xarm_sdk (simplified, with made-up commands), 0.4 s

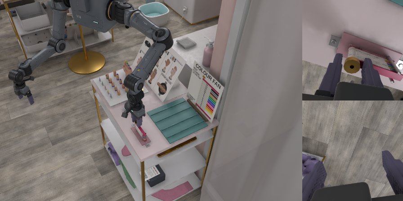R 526 -261 696, 0 0 -100, 0 -100 0, 94. L 428 561 855, 0 0 -100, 34 94 0, 34. Base. Camera 1297 1164 2097, -60 -36 -71, -51 86 0
right.set_servo_cartesian([526.0, -260.7, 696.5, -179.9, 0.0, 0.0])
right.set_gripper_position(850)
left.set_servo_cartesian([428.4, 560.8, 854.7, -180.0, -0.1, 160.2])
left.set_gripper_position(309)
base.move(0.0, 0.0, 0.0)

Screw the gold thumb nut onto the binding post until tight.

right.set_servo_cartesian([525.9, -260.8, 696.6, -179.9, 0.0, 0.0])
left.set_servo_cartesian([428.6, 560.6, 854.9, -179.9, -0.1, 211.8])
